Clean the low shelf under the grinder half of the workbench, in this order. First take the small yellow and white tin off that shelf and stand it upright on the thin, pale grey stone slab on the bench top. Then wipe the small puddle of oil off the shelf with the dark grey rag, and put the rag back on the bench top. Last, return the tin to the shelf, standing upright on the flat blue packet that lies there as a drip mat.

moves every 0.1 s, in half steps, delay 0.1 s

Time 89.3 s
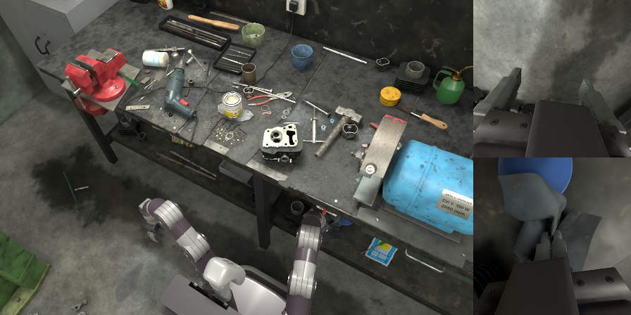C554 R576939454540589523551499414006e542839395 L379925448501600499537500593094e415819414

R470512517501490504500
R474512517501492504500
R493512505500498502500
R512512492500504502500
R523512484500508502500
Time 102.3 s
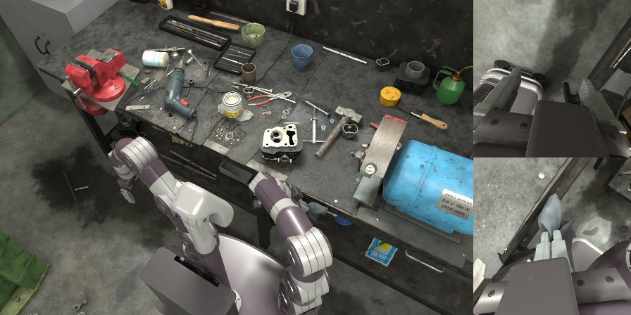C554 R535784397554583512522500402006e527711330 L378831448501600499537500593094e415725414

hold
hold
hold
hold
hold
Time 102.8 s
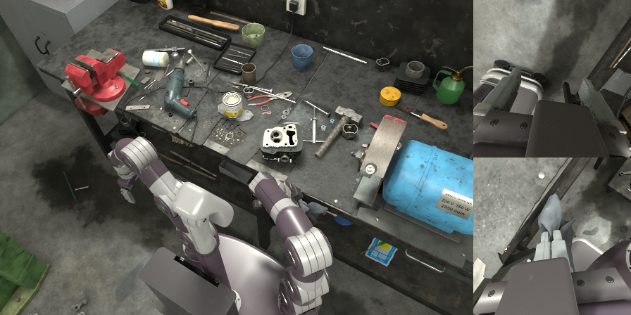C554 R535784397554583512522500402006e527711330 L378831448501600499537500593094e415725414

hold
hold
hold
hold
hold
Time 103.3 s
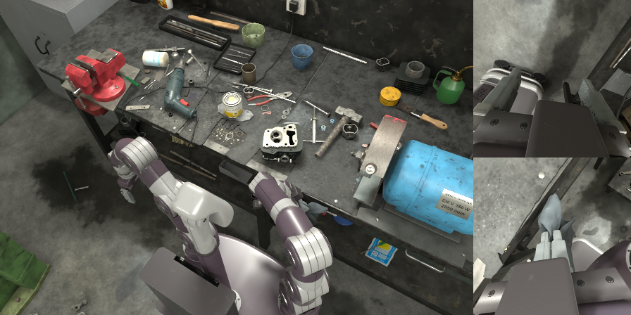C554 R535784397554583512522500402006e527711330 L378831448501600499537500593094e415725414

hold
hold
hold
hold
hold
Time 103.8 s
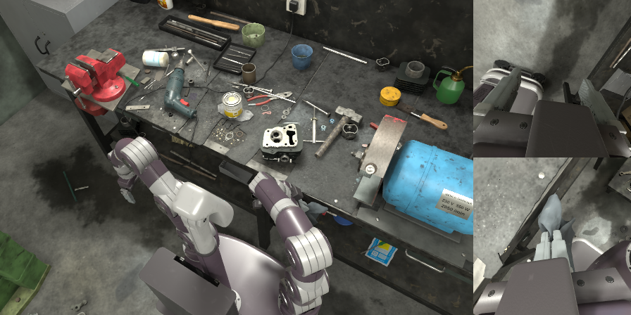C554 R535784397554583512522500402006e527711330 L378831448501600499537500593094e415725414

hold
hold
hold
hold
hold
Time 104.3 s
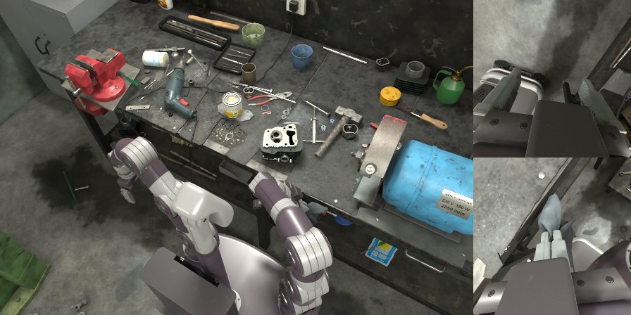C554 R535784397554583512522500402006e527711330 L378831448501600499537500593094e415725414

R500482502500500498500
R497460506501498496500
R496432511501498494500
R498412520501498492500
R504404531501500492500
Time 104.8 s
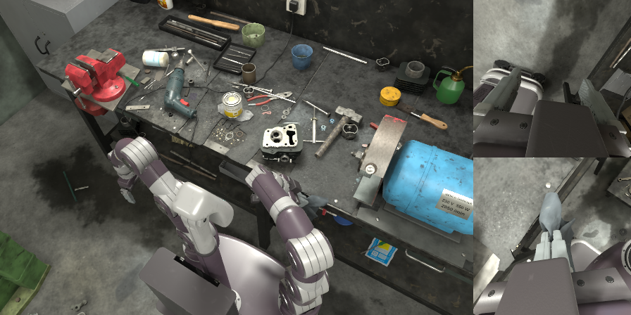C554 R534770399557581514523500403006e527711330 L378831448501600499537500593094e415725414

R512404543501502494500
R524414555500506498500
R538428566500508502500
R553446575501510506500
R565464577500510508500
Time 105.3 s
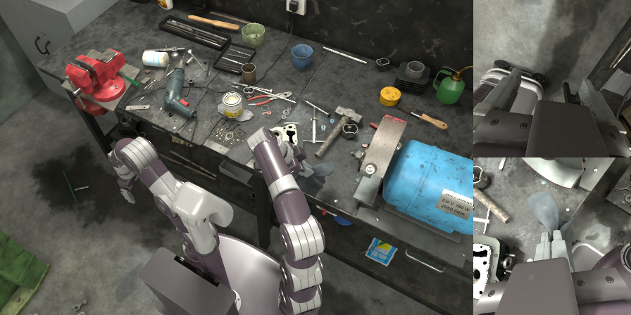C554 R541749414557582510518500402006e524711343 L378831448501600499537500593094e415725414

R576480573500512510500
R583494567500512512500
R586512561500510512500
R585532557500510512500
R578554549500508510500
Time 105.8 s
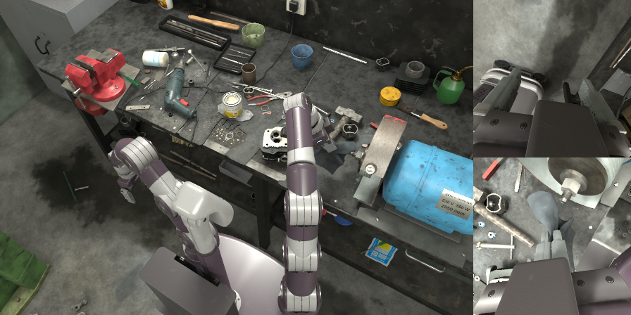C554 R562750432547588503507499400006e529718365 L379831448501600499537500593094e415725414

R569572546500506508500
R558582539502504509500
R549588534503502507500
R538582528501502504500
R528572522501500504500
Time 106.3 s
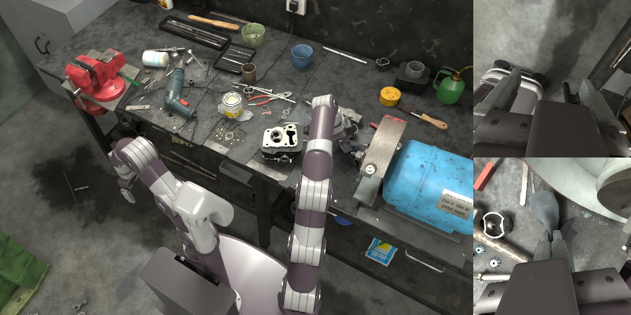C554 R576771443541591501503500400006e537725376 L379831448501600499537500593094e415725414

R520552514
R513536507502500502500
R506518503
hold
R500498498500500500500
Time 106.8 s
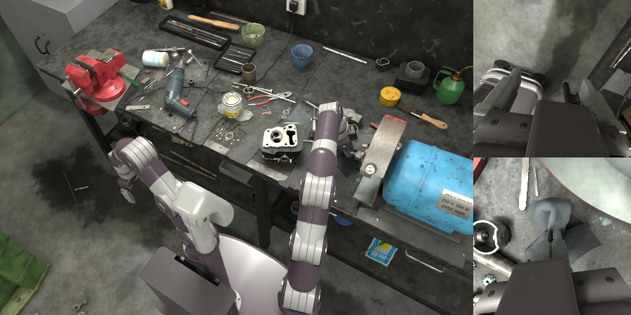C554 R579779445539592502504500400006e539727378 L379831448501600499537500593094e415725414

hold
hold
R500500498500500500540
R500500498500500500540
R500498498500500500540
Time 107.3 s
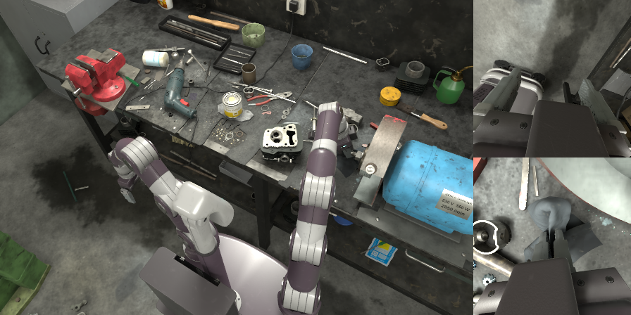C554 R579779445539592501504500400042e539727379 L379831448501600499537500593094e415725414

hold
hold
hold
hold
hold
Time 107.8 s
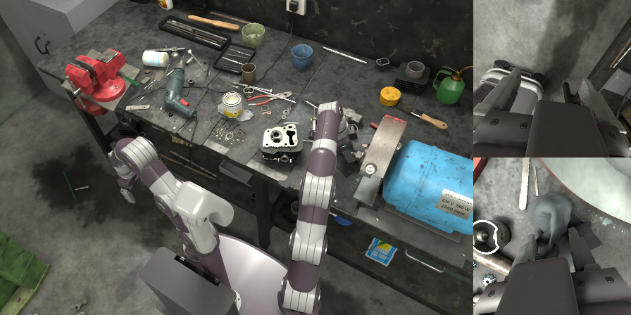C554 R579779445539592501504500400051e539727379 L379831448501600499537500593094e415725414

R499498496
hold
hold
hold
R498480498500500500540
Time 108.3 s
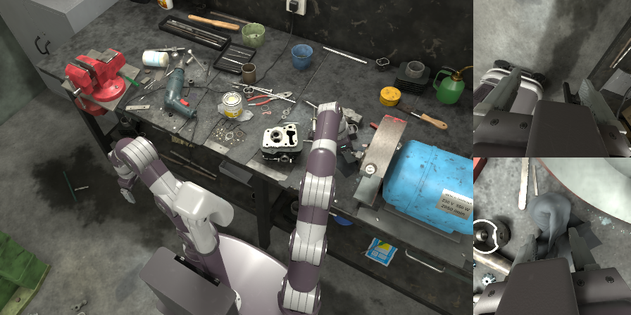C554 R579779445539592501504500400051e538727378 L379831448501600499537500593094e415725414

R492458500500498498540
R476434510501492494538
R457422520501488492500
R438428535500482488500 L500498498
R426440547501476482500
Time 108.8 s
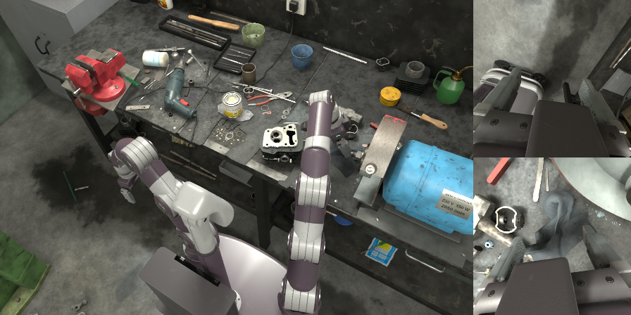C554 R570763450545589506512500401094e534728381 L379831448500600499537500593094e415725414

R416456557504470480500
R409468560506468481500
R409478562508466481500
R409484562508466481500
R411490560510466481500
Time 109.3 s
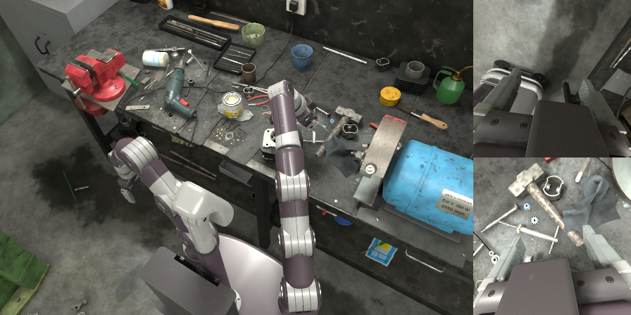C554 R547755466556580524540500408094e520734389 L379831448500600499537500593094e415725413

R411494558512466482500
R412496557511464484500
R412500555511464486500
R415502553513464486500
R415502549512462488500
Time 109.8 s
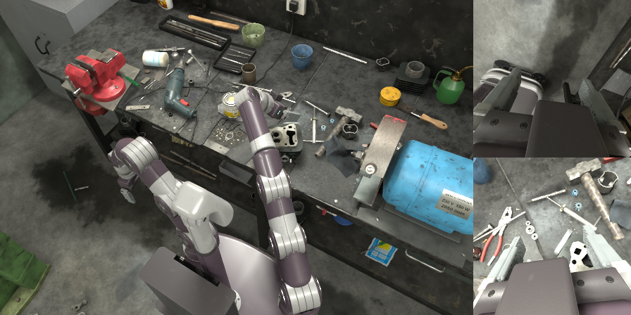C554 R523754481555567549567500425094e509739391 L379831448500600499537500593094e415725413

R418504544512462490500
R422504538512462492500
R425502532512462492500
R425502529511462494500
R429504521511460496500
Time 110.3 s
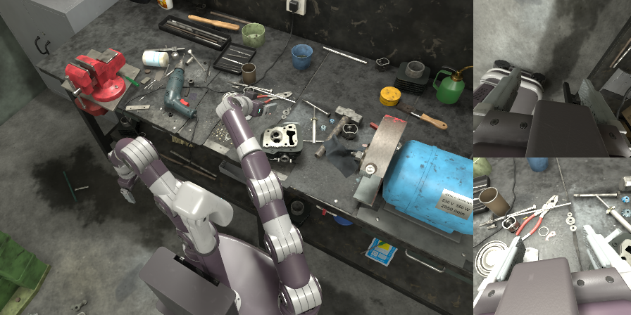C554 R502755491540557572588499452094e504737387 L379831448501600499537500593094e415725413

R432504516511460498500
R435504508508460500500
R438506503506460501500
R444508495504460501500
R449510492502462500500
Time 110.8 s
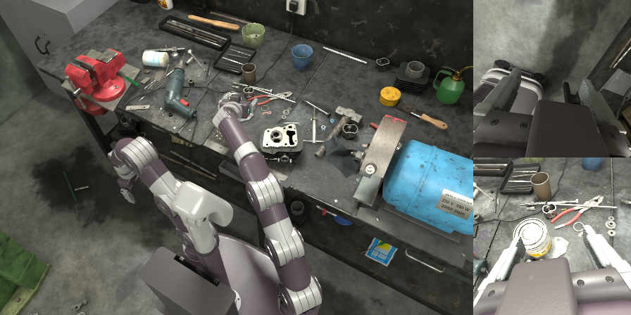C554 R484757493510551585599500489094e505731381 L379831448501600499537500593094e415725413

R459512490500472500500
R469512490500480502500
R483508493
hold
hold
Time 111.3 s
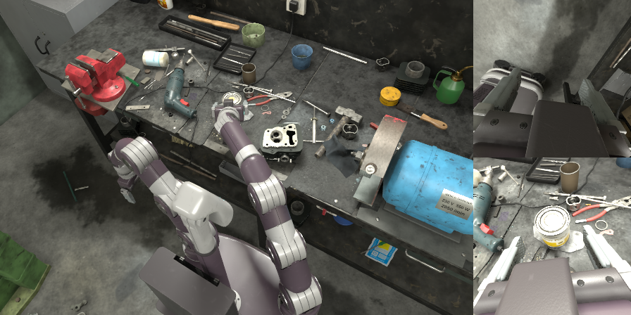C554 R478759492499551586600500501094e506729379 L379831448501600499537500593094e415725413

hold
hold
R501506515
R502516533
R500530553
R500536565
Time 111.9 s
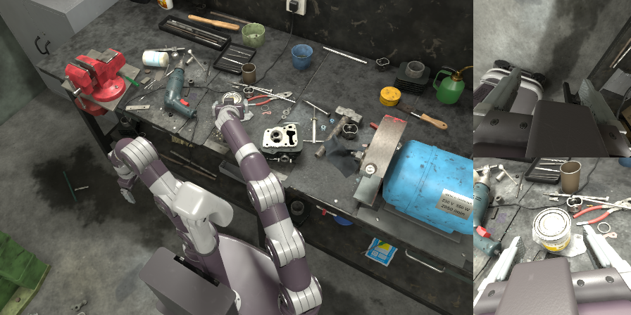C554 R478763499499552585600500501094e504735385 L379831448501600499537500593094e415725413

R500542565
R502542555
R501536539502498500500
R499526524
R500512510
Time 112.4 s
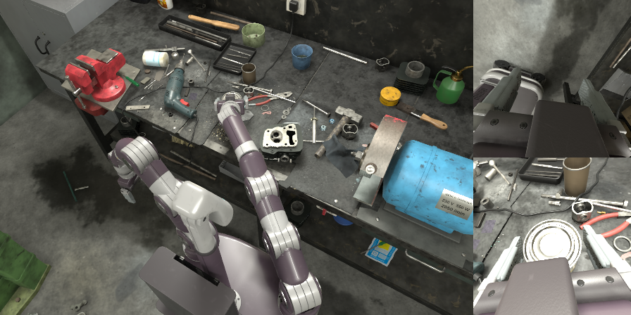C554 R478773512498552585600500502094e502752398 L379831448501600499537500593094e415725413

hold
hold
hold
R500498498500500500460
R500498498500500500460
R502498498500500500460
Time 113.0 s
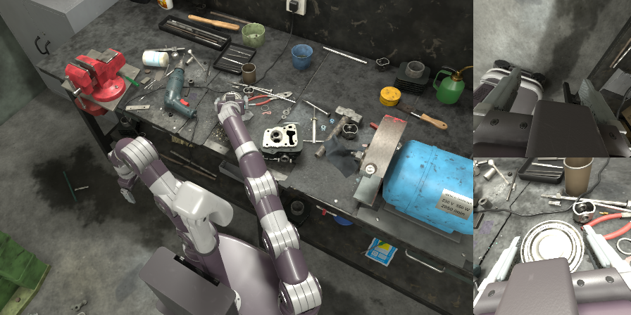C554 R478773513498552586600500502078e502754399 L379831448501600499537500593094e415725413

R503498496500500500490
R503498496500500500490
R501498496500500500490
hold
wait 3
R502482490
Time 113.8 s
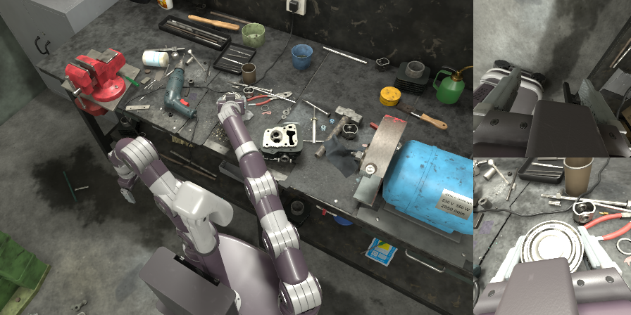C554 R478773513498552586600500502078e502753399 L379831448501600499537500593094e415725413

R502466480500502500500
R501448453502504500500
R501442429500506500500
R502454405500510500500
R504476395498512500500
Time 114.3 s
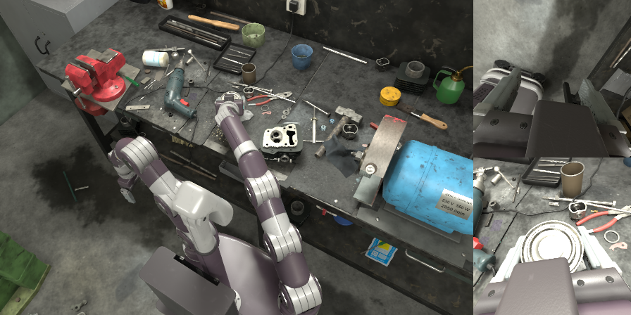C554 R478763499502551586600500497078e503736386 L379831448501600499537501593094e415725413

R503494391498512500500
R503502389498514500500
R505508389498514500500
R506510391498514500500
R508510392498514500500
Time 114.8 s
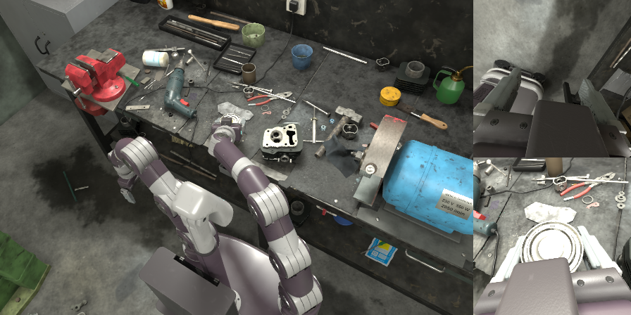C554 R479764470512551585599500486078e507721363 L379831448501600499537500593094e415725413

R511510390500514500500
R513510390500514500500
R514512393498514500500
R519514400498514500500
R522518408498512498500
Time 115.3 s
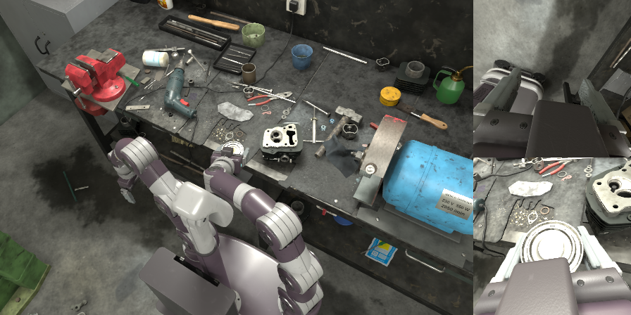C554 R482768442522551583597501474078e513715346 L379831448501600499537500593094e415725414

R521516431498510500500
R517514454498508500500
R510508478
hold
R500498498
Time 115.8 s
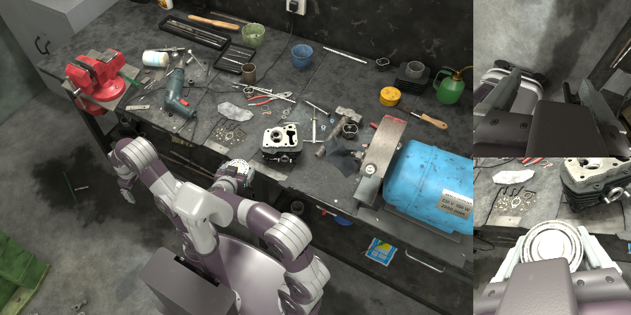C554 R485771431526552582595500470078e516714341 L378831448501600499537500593094e415725414

hold
hold
R502502498 L502502498
R502510498e498510502 L502510498e500512500
R502518498e500522500 L502518500e500522500
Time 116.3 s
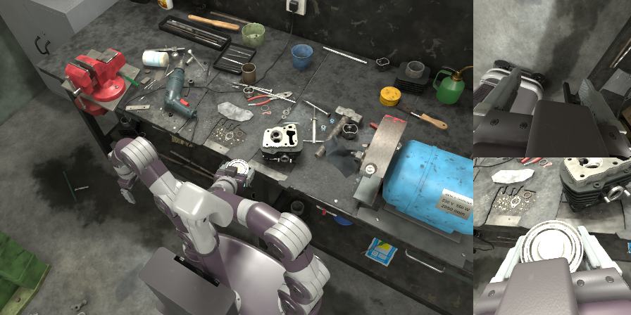C554 R485773431526552581595500469078e516715341 L379833448501600499537500593094e415726414

R502526500e500532500 L500526500e500532500
R500532500e500536500 L500534498e500538500
R500540498e498540502 L500542498e498542502
R500546498e497540504 L502548500e495544505
R502546498e497540504 L502546500e495542505
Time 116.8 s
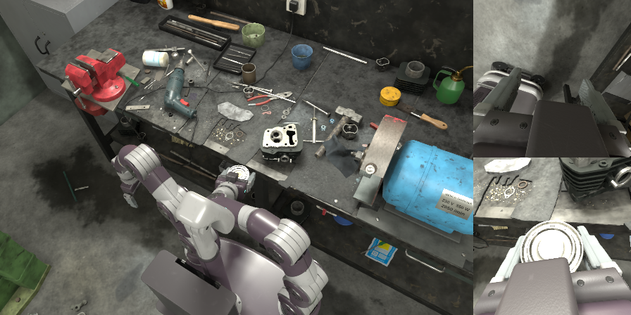C554 R485782431526552582595500469078e516724341 L379843448501600499537500593094e414736414

R502540498e498538502 L502540500e498540502
R502536498e500538500 L500536498e500538500
R500534498e500538500 L500532498e500538498
R500536498e500540500 L500536500e500540500
R502540498e498540502 L502540500e500542502
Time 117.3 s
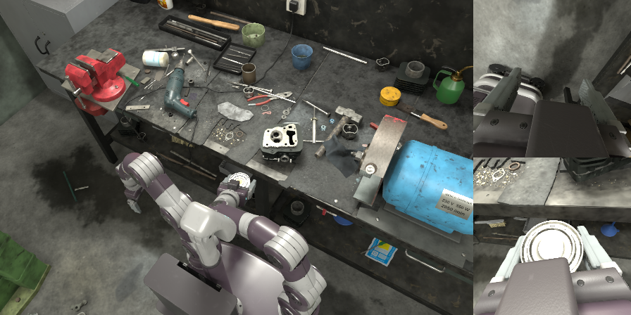C554 R485794431526552581595500470078e516735341 L378853448501600499537500593094e414746414

R502538500e500540500 L502538498e500540500
R500534500e500540500 L500534498e500538500
R500534498e500540500 L500534500e500538500
R500536498e500538500 L500536500e500540500
R502540498e500540500 L502540500e498542502
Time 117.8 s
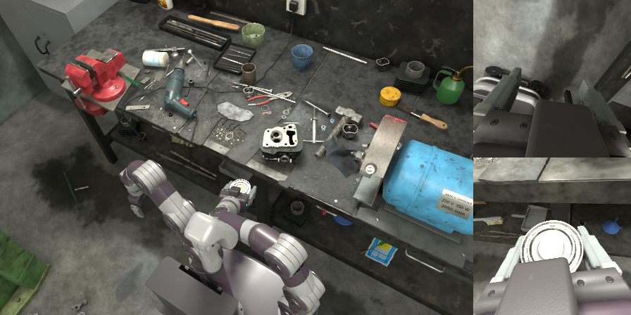C554 R485804431526552582595500470078e516746342 L379864448501600499537500593094e414757414

R502540498e500540500 L502540498e498540502
R502534498e500538500 L502536498e500538500
R500532498e500536500 L500532500e500538498
R500534498e500538500 L500534500e500538500
R500536500e500540500 L500536500e500540500
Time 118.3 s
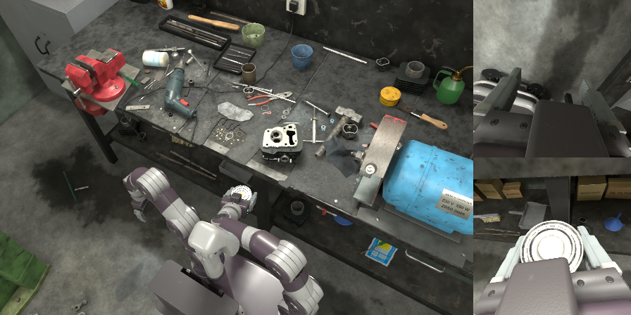C554 R485815431526552581595500469078e516756341 L379874448501600499537500593094e414767414

R502538498e500540500 L500540498e500542500
R502542498e500542502 L500542498e498542502
R500538498e500540500 L502538500e500540502
R500536500e500540500 L502536500e500540500
R502538498e500540500 L500536500e500540500
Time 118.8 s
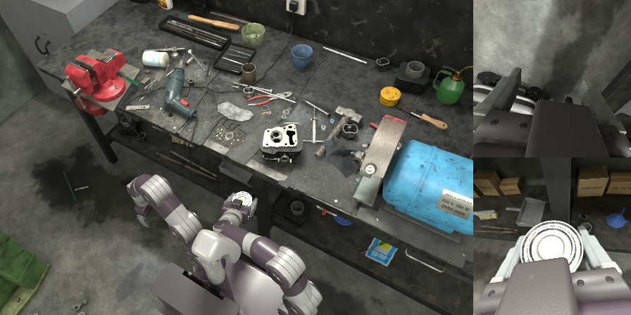C554 R485825431526552582595500470078e516767341 L379885448501600499537500593094e414778414

R502536498e500540500 L500538498e500540500
R500538498e500540500 L500538498e500540500
R500538500e498540502 L502538500e500540500
R500538500e498540502 L502538500e500540502
R502536498e500538500 L500536500e500540500
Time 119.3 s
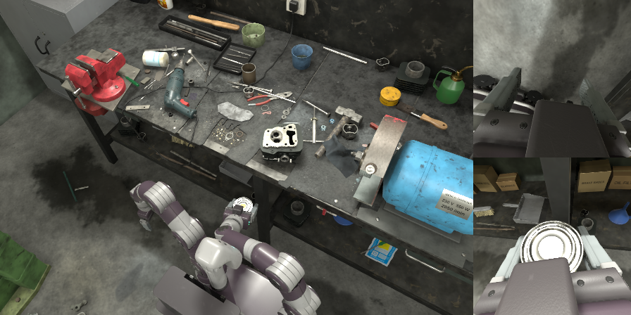C554 R485836431526552581595500469078e515778342 L379896448501600499537500593094e414789414

R502536498e500540500 L500538500e500540500
R500534498e500540498 L500534500e500538498
R500526498e502538498 L500528498e503536496
R500518498e502530498 L500518498e503526496
R502510500e500516500 L502510500e502514498
